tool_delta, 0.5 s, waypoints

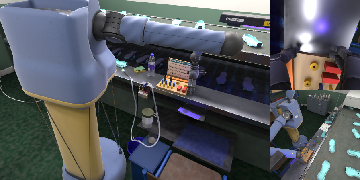R 469 787 1226, 8 100 -3, -42 0 -91, 100, tips 0 -63 177, 15 60 178, -15 60 178. Base. Camera 1562, 0 55 83, 100 -1 0

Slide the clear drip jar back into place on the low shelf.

R547526479499499514499t500501500i500500500m500500500 B500500500
